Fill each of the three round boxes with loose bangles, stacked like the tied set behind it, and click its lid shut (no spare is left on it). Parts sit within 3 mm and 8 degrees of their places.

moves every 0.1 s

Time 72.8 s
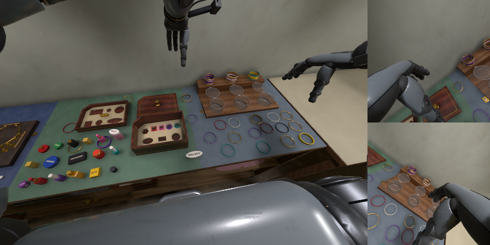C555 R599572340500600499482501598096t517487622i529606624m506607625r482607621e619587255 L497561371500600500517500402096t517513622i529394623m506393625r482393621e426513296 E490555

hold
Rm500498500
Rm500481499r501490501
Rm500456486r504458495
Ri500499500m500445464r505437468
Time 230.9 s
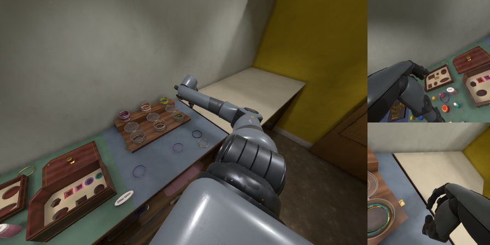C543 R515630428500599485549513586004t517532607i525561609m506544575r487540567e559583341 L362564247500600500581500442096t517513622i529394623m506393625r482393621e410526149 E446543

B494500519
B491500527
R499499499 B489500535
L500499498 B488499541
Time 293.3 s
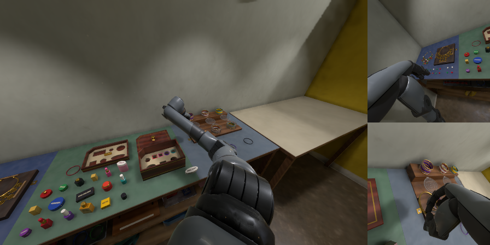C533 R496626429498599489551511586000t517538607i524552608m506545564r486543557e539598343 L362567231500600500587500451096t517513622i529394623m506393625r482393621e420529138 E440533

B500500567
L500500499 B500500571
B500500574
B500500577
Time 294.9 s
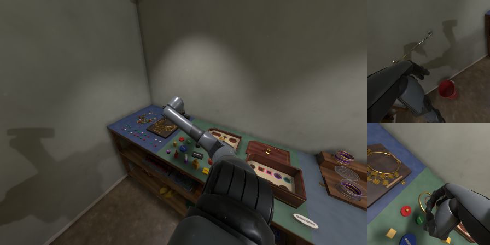C533 R496625429498599489550510586000t517538607i524552608m506545564r486543557e539598343 L361567231500600500587500451096t517513622i529394623m506393625r482393621e420529138 E440533

B499500578
B500500576
B500500573
R501500500 B500500569
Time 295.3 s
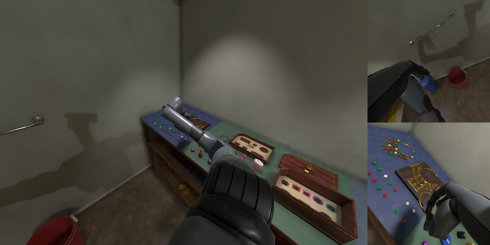C533 R496625429498599489550510586000t517538607i524552608m506545564r486543557e538598343 L361567231500600500587500451096t517513622i529394623m506393625r482393621e420529138 E440533

Rt502506497i500496498 B500500565
B500500561
L501499501 B500500556
B500500552
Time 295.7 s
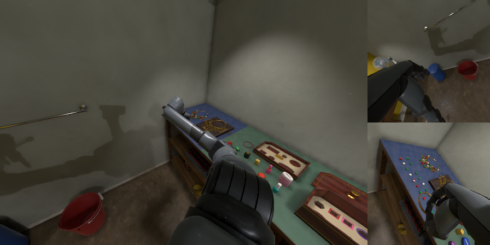C533 R496625429498599489550510586000t517538607i524552609m506545564r486543557e539598343 L361567231500600500587500451096t517513622i529394623m506393625r482393621e420529138 E440533

B500500547
R501500500 B500500543
B500500537
B500500531
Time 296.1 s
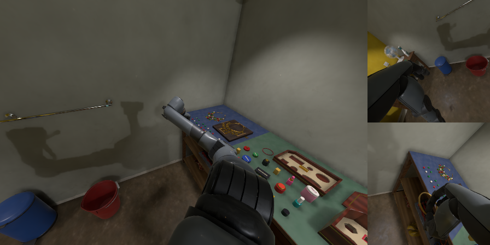C533 R497625429498599489550510586000t517538607i524552609m506545564r486543557e539598343 L362567231500600500587500451096t517513622i529394623m506393625r482393621e420529138 E440533

R501500500 B500500526
L500500501 B500500520
L500500501 B500500515
R502500500 L500500501 B500500508
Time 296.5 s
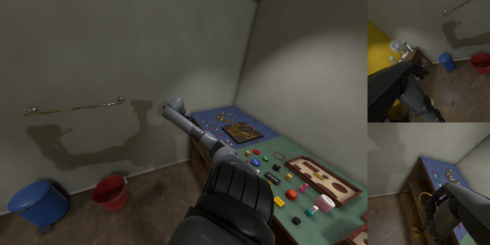C533 R497625429498599489550510586000t517538607i524552609m506545564r486543557e539598343 L361567231500600500587500451096t517513622i529394623m506393625r482393621e420529138 E440533

hold
B497500497
R500500501 B492500492
B485500486
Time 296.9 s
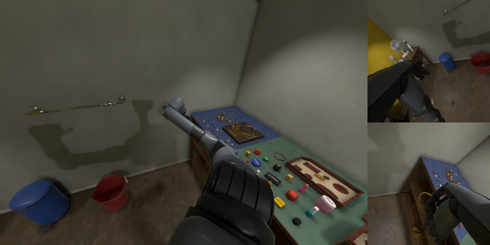C533 R497626429499599489550510586000t517538607i524552609m506545564r486543557e540598342 L362567231500600500587500451096t517513622i529394623m506393625r482393621e421529138 E440533

B479500480
B474500475
R503499499 L503499500 B469501471
B463501467
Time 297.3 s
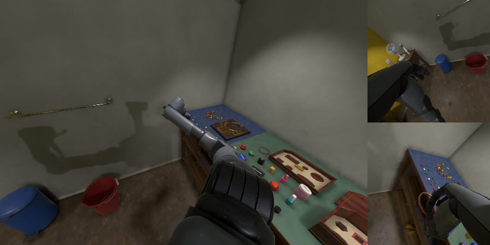C533 R497625429498599489550510586000t517538607i524552609m506545564r486543557e539598342 L362567232500600500587500451096t517513622i529394623m506393625r482393621e420529138 E440533

B458501463
R502499499500501501500 L502498499 B454501460
B449502455
R501499499500500500500 B445502451
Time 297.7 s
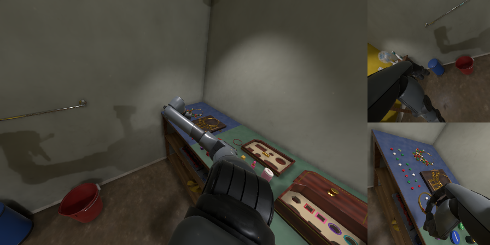C533 R497626429498599489551511585000t517538607i524552609m506545564r486543557e539598342 L362567232500600500587500451096t517513622i529394623m506393625r482393621e420529138 E440533

B441503448
B438503445
B435504443
R501499499 B433504442
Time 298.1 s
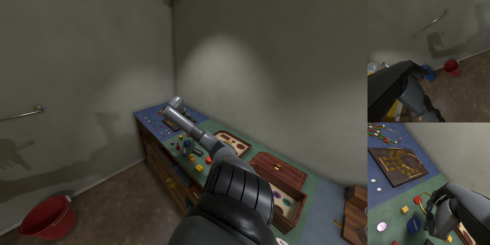C533 R497626429498599489551511586000t517538607i524552609m506545564r486543557e539598342 L362567232500600500587500451096t517513622i529394623m506393625r482393621e420529138 E440533

L500500499 B431504440
B429504439
L500500499 B427505438
B426505437
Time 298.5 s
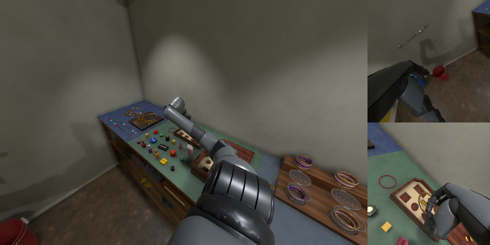C533 R498626429498599489551511586000t517538607i524552609m506545564r486543557e540598342 L361567232500600500587500451096t517513622i529394623m506393625r482393621e420529138 E440533

B426505437
B427505439
B428505439
B429504441
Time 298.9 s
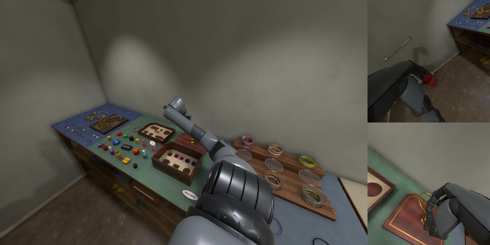C533 R497626429498599489551511586000t517538607i524552609m506545564r486543557e539598342 L361567232500600500587500451096t517513622i529394623m506393625r482393621e419529138 E440533

B430504442
B433504442
B435504443
B438504447
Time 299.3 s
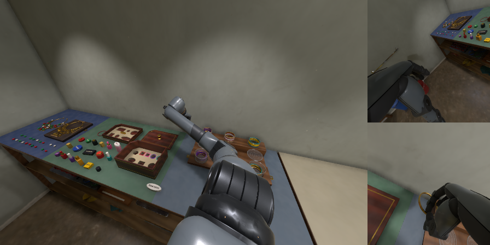C533 R497626429498599489551511586000t517538607i524552609m506545564r486543557e539598342 L361567232500600500587500451096t517513622i529394623m506393625r482393621e419529139 E440533

B441503451
B445503454
B449503458
B454503461
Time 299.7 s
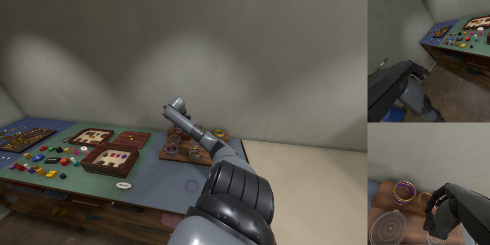C533 R497625429498599489551510586000t517538607i524552609m506545564r486543557e539598343 L361567232500600500587500451096t517513622i529394623m506393625r482393621e419529139 E440533

R498500500 B458502466
B463502471
L498501499 B468502475
B474501480
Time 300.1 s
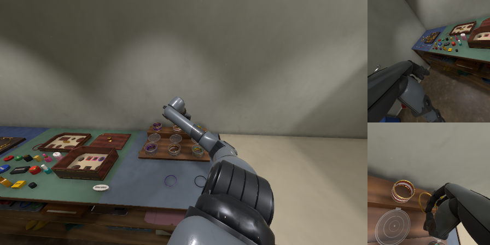C533 R497625429498599489551510586000t517538607i524552609m506545564r486543557e539598343 L361567232500600500587500451096t517513622i529394623m506393625r482393621e419529139 E440533

B480501487
R497500500 L498501499 B485501492
B491501493
hold
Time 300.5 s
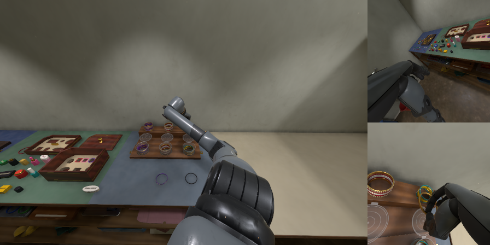C533 R497625429498599489551510586000t517538607i524552609m506545564r486543557e539598343 L361567232500600500587500451096t517513622i529394623m506393625r482393621e420529139 E440533

hold
hold
hold
hold
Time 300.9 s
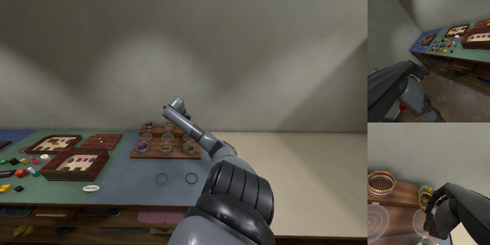C533 R497625429498599489551510586000t517538607i524552609m506545564r486543557e539598342 L361567231500600500587500451096t517513622i529394623m506393625r482393621e420529138 E440533

hold
hold
hold
L500500500
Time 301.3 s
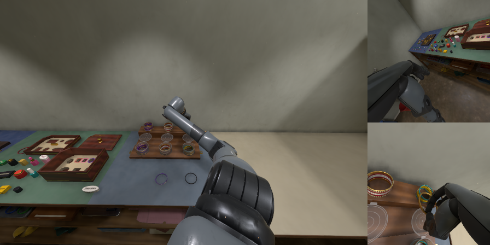C533 R497625429498599489551510586000t517538607i524552609m506545564r486543557e539598343 L361567231500600500587500451096t517513622i529394623m506393625r482393621e420529138 E440533

R500500500
R499499499 B500500500
R495494497
R488489495500499500500
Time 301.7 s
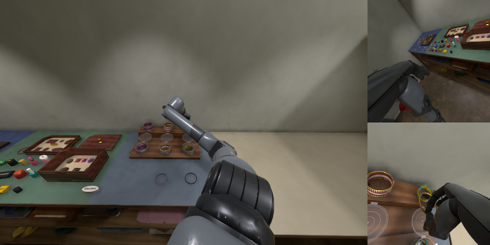C533 R496624428498599489551510586000t517538607i524552609m506545564r486543557e538598343 L361567231500600500587500451096t517513622i529394623m506393625r482393621e420529138 E440533

R479492491499494500500
R472499488499488500500
R468505486499485500500
R466507485498484500500 L500500500
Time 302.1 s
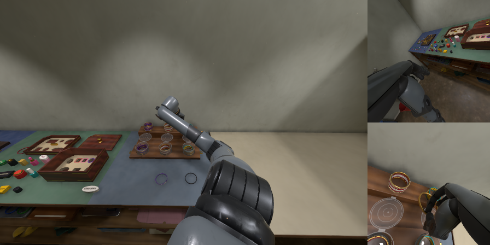C533 R485623423500599488537511592000t517538607i524552609m506545564r486543557e536599343 L362567232500600500587500451096t517513622i529394623m506393625r482393621e420529138 E440533

R465509485498483500500
R465511485498483501500
R466512485498483501500
R466512485498483501500
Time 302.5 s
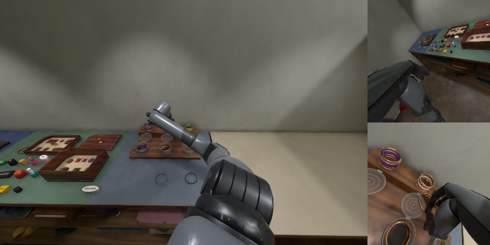C533 R470628416503599485513515598000t517538607i524552609m506545564r486543557e532601342 L361567232500600500587500451096t517513622i529394623m506393625r482393621e420529138 E440533

R466513485498483501500
R466514485498483501500e491502500
R466514485499483500500e491501501
R466514486499483500500
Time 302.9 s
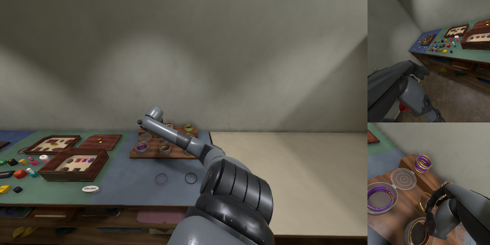C533 R455634410507598484487517598000t517538607i524552609m506545564r486543557e528602342 L361567232500600500587500451096t517513622i529394623m506393625r482393621e420529138 E440533

R466514486498483501500
R467514485498483501500
R469513486498484501500
R472511488499486501500
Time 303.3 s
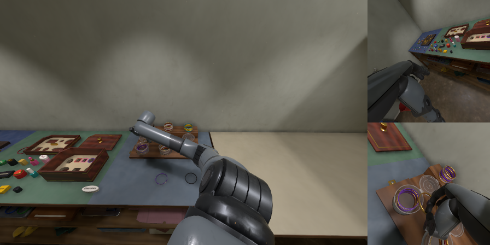C533 R441640403511598483462520591000t517538607i524552609m506545564r486543557e521602342 L361567232500600500587500451096t517513622i529394623m506393625r482393621e420529138 E440533

R478509490499489501500
R484507493499492500500
R491504496500496500500
hold
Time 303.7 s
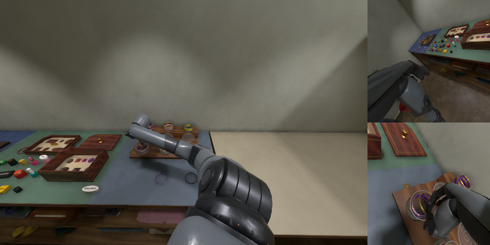C533 R433643400513598483451521585000t517539607i524552609m506545564r486543557e517603342 L361567232500600500587500451096t517513622i529394623m506393625r482393621e420529138 E440533

R501499500500500501500
hold
R500500500
R499501500503500499500
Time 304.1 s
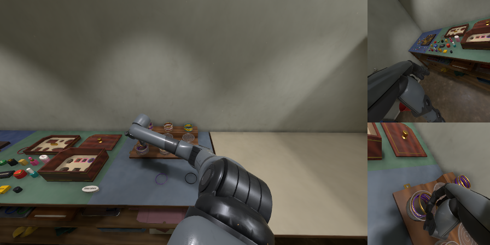C533 R433643400512598483451521585000t517539607i524552609m506545564r486543557e517603342 L361567232500600500587500451096t517513622i529394623m506393625r482393621e420529138 E440533

R498501500506499499500
R498502500508499498500
R499503501508499498500
R499503501508499498500
